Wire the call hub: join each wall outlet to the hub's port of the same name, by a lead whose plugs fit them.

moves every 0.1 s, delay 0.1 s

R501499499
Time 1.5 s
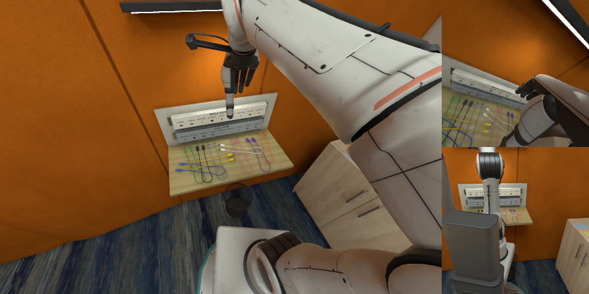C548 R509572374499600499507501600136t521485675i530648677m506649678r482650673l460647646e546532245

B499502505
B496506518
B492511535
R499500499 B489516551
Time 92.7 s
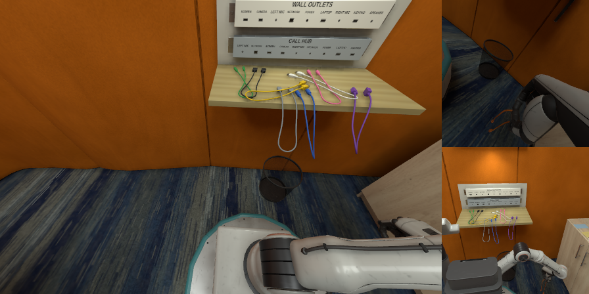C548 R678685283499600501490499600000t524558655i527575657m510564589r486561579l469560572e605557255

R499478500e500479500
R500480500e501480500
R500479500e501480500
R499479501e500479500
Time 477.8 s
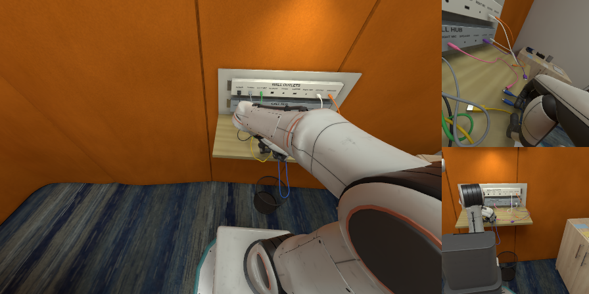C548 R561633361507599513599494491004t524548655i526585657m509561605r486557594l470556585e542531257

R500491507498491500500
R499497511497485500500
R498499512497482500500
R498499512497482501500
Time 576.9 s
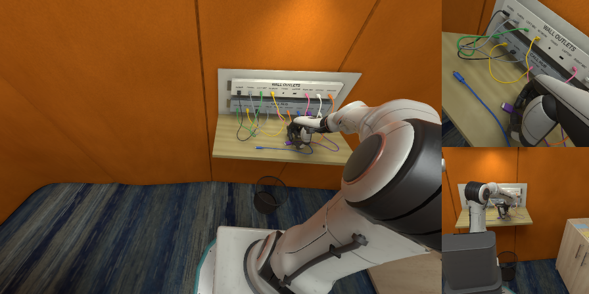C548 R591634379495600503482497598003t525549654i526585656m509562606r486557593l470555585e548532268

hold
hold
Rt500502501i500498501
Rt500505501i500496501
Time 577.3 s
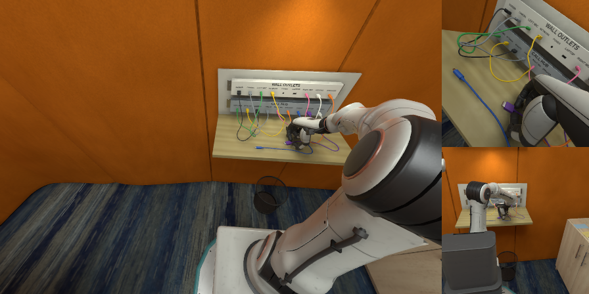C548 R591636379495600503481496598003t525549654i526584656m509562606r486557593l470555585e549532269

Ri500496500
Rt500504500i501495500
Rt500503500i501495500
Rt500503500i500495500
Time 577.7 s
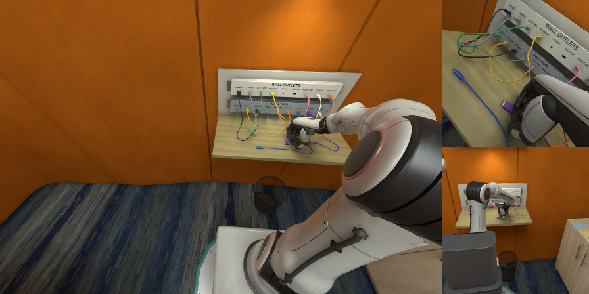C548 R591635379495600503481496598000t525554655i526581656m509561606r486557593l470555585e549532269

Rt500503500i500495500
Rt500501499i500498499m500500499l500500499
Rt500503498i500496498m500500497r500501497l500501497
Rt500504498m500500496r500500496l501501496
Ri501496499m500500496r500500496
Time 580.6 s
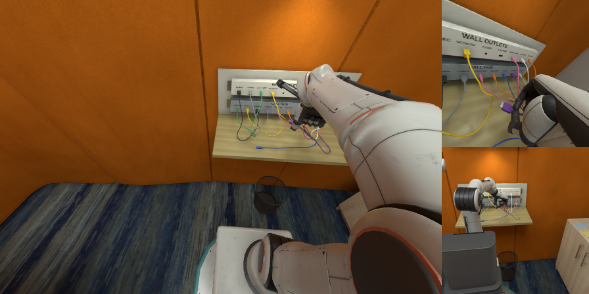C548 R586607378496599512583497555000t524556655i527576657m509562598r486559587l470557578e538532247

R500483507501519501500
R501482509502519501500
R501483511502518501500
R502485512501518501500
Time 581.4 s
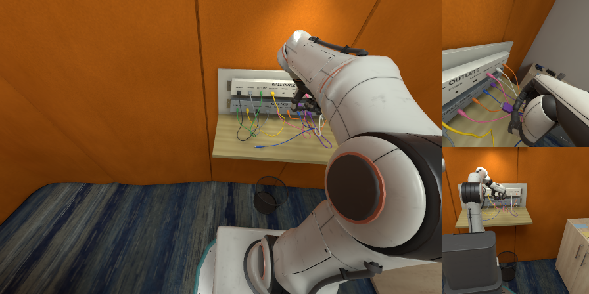C548 R589593389503598519600497502000t524556655i527576657m509562598r486559587l470557578e542531265

R509502526501511501500
R508508524500507500500
R506512519
R503509510
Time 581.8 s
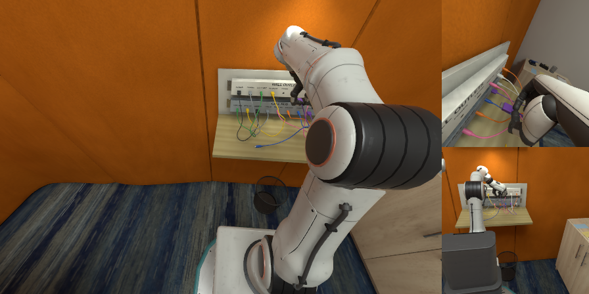C548 R593595399505598518599498487000t524556655i527576657m509562598r486559587l470557578e544534282

hold
hold
R500499498501500500500m500500499r499500499
R500499499m500500498r499500498l500500499
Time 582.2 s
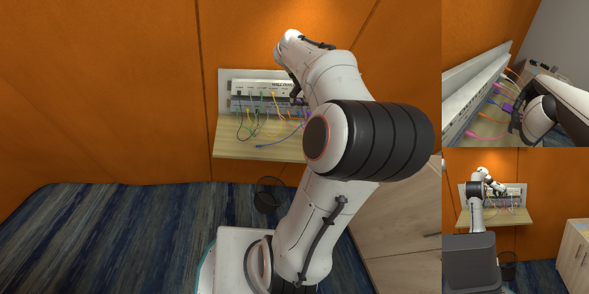C548 R593597401505598518599498488000t524556655i527576657m509562598r486559587l470557578e544535285

Rm500500497r500501497l500500498
R500499501m500500497r500501497l500501498
R500500508501502499500m500500497l501501498
R500500517502503498500
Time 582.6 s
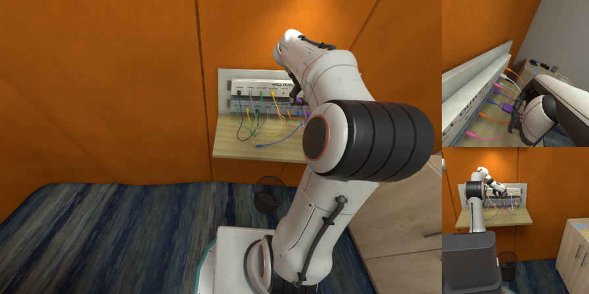C548 R593597402505598519599498487000t524556655i527576657m509563594r486560584l469558576e544535285

R499501521502504498500
R499500519502504498500r500500499
R500499511m500500501
Rm500500502r500500501l500499501
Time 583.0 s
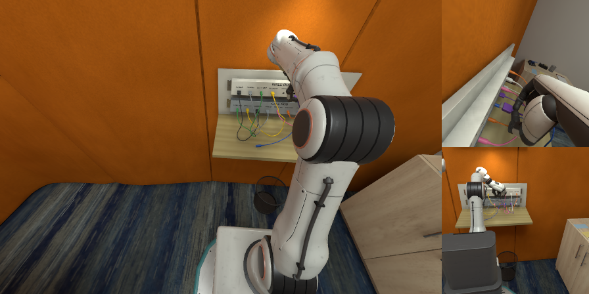C548 R593597410509597521598495481000t524556655i527576657m509563593r486559583l470558575e544538294

hold
R500499499
Rm500500499r500500499l501501499
R501499501
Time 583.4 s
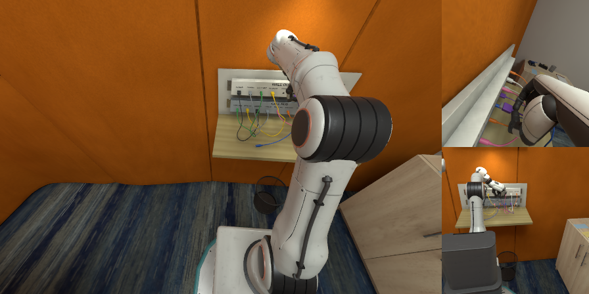C548 R593597411509597521598495481000t524556655i527576657m509562595r486559584l469557576e544539295

R501499503m500501498
R501500505
R501500506
R501499505
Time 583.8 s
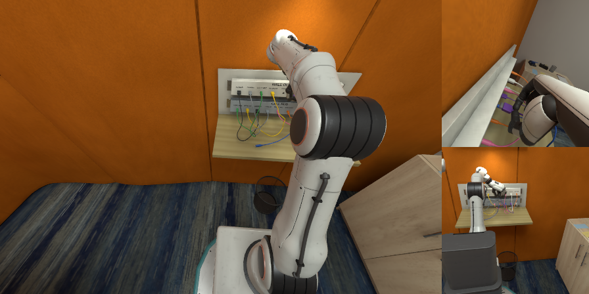C548 R594597413509597521598495481000t524556655i527576657m509563593r486559583l470558575e544540296

R501499503501500501500
R500499502
hold
R500499500i500496498
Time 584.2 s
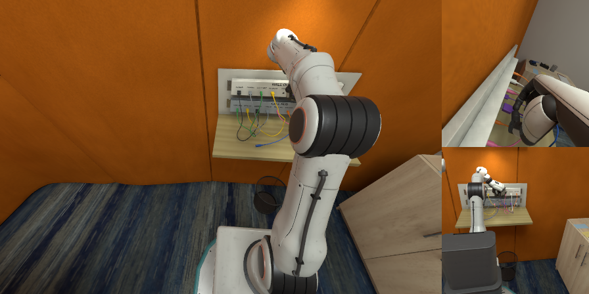C548 R594597414508597522598496481000t523556654i527576657m509563592r486559583l470558575e544540298

Rt502504498r499501499
Rt502505498i501495498l500500499
Rt502506497i501495497
R500498499i501494497r500500499
R500497498t502507497
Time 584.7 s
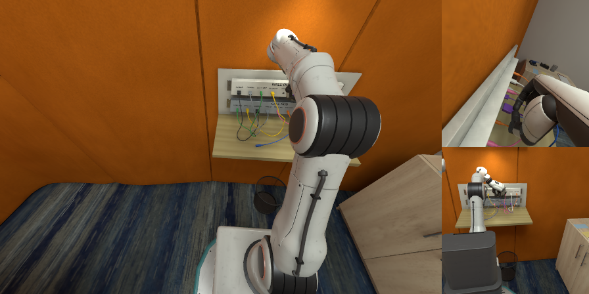C548 R594597414508597522598496481000t523556655i527576657m509563592r485560582l469558574e545540298

R500497499t502508496i501493496m500500499
R500498501t502507497i501495497m500500498r500501499l500501499
Rt502506497i501495498r500501498
Rt502507497i501494497m500501498
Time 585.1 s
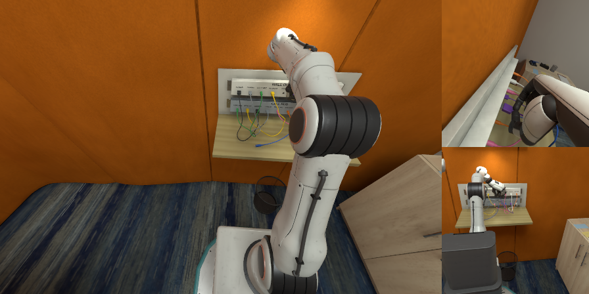C548 R594597414508597522598496481000t523556655i526575656m509563592r486560582l469558574e545540298

Rl501500499
Rt503509496i502493496
Rt503510495i502492495
R501499499
R501498497
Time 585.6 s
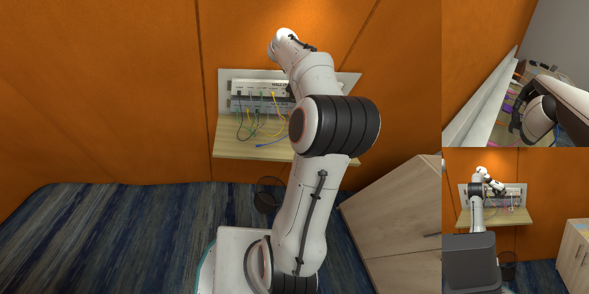C548 R594597415508597522598496481000t523557655i527575656m509564589r486561580l469559572e545540298

Rr500501499
R501499498
Rt502508496i501493496
Rt502505497i500495498m500500499
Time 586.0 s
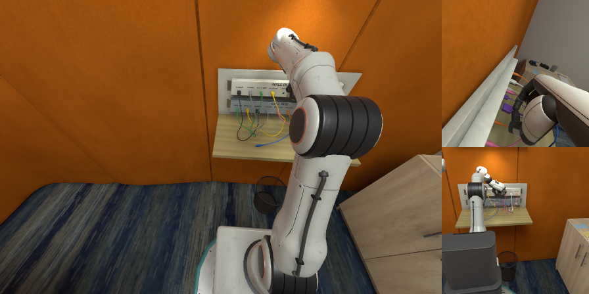C548 R594597414508597522598496481000t523557655i527575656m509564589r486561580l469559572e545540298

Rt502504498i500496499
Rm500499501r499500500
Ri501496498l500500501
hold
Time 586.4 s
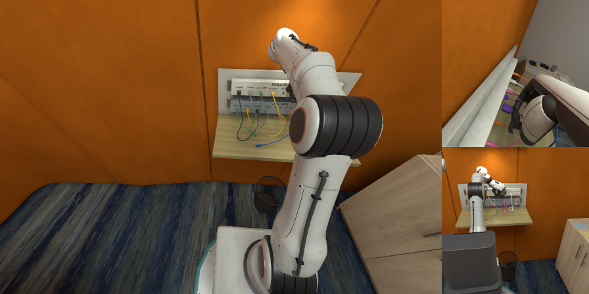C548 R594597414508597522598496481000t523556655i527575657m509564589r486561580l469559572e545540298

R500499500
R500499501
R500499501
R501498502t502506497i501495497
Rt502507497i501494497l501500500
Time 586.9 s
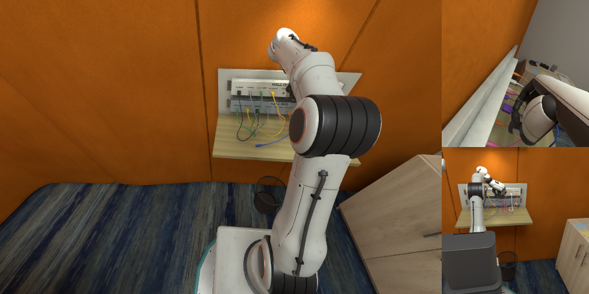C548 R594597414508597522598496481000t523556655i527575657m509563590r485561580l468559573e545540298

Rt502508496m500501499
Rt503509496i501493496
Rt503510495i501492495
Ri501491495l500500499
R500499500500500499500i502491495
R499497500501500498500
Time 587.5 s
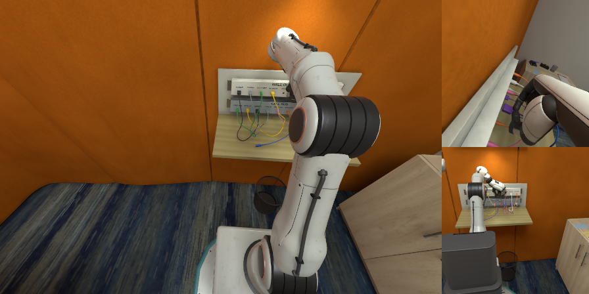C548 R594597415508597522598496481000t522556655i526575657m509564589r485561580l469559573e545541298

R498496500503499497500
R498495500503499497500
R499495500502499498500
hold
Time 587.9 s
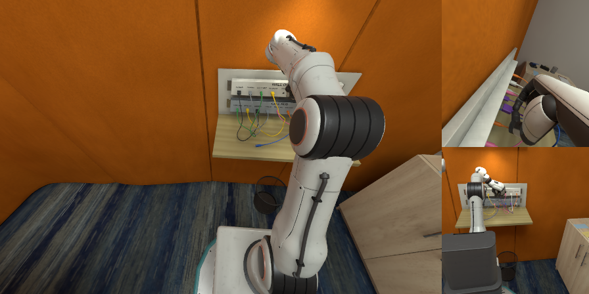C548 R594596415511596524598493482000t523556655i527575657m509564589r485561580l468559572e544539296

hold
hold
hold
R500499502t504512494i502489494l501500501
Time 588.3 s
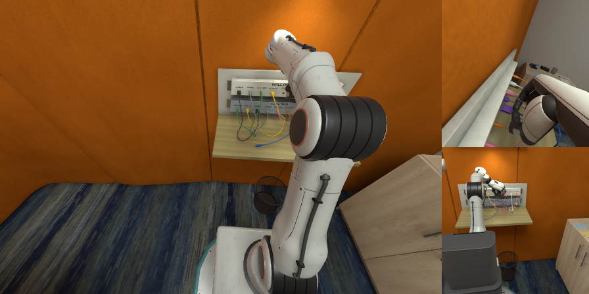C548 R594595415512596525598492483000t522556655i527575657m509564589r485561580l468559572e544539296

R500499503t504518490i503484490m500499501
Rt505520489i504482489
Rl501500500
Ri504482488m500501499
Ri504481488
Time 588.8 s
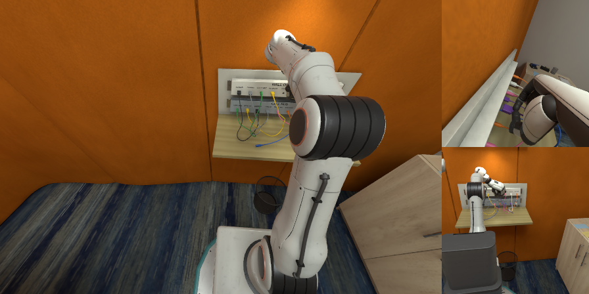C548 R594595415512596525598492483000t522557655i526575657m509564589r485561580l469559572e544539296

hold
R500499504
R500499506
R500499508
R500498509
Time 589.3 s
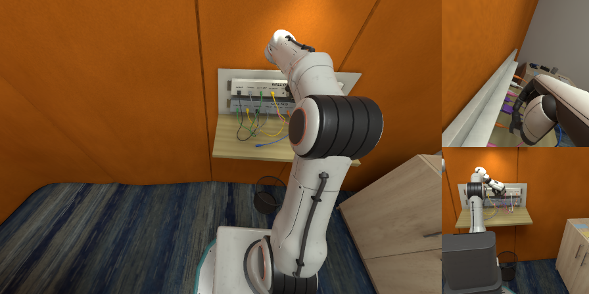C548 R594595416512596525598492482000t521557655i526575657m509564589r485561580l469559572e544540297

R500499510
R500499509
R500499510501500499500
R501499512
